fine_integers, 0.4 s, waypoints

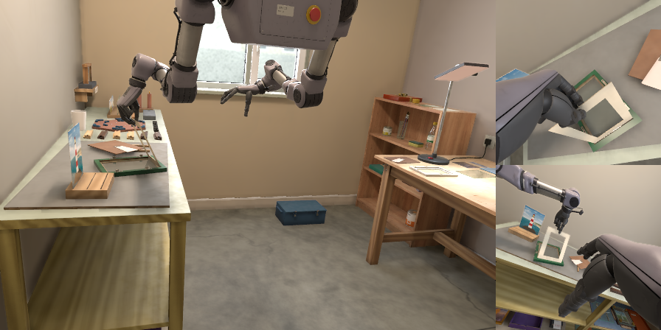R 538 -133 262, -1 45 -89, 34 84 42, 96, tips 15 -12 123, 26 105 124, 5 106 125, -16 106 122, -40 102 103. L 544 300 206, 3 -34 -94, 1 -94 34, 0, tips 15 -39 124, 21 -54 125, 5 -53 125, -12 -43 56, -28 -40 50. Base. Camera -949 560 496, 85 -45 -29, -44 -89 8
53761,-13326,26242,-5014,-29291,-6929,9600,1503,-1207,12306,2592,10545,12443,500,10635,12532,-1610,10621,12173,-3973,10203,10318,54350,30037,20576,27930,213,441,0,1493,-3876,12383,2103,-5401,12525,500,-5277,12534,-1175,-4259,5584,-2777,-4024,5035,0,0,0

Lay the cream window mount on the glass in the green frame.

53778,-13312,26228,-5014,-29293,-6927,9600,1499,-1201,12307,2592,10539,12445,500,10631,12533,-1610,10615,12175,-3972,10200,10320,54118,32479,19179,26457,603,388,1939,1498,-2721,12372,2209,-6563,12513,500,-6471,12532,-1175,-4059,6184,-2677,-3824,5535,12,-2,0
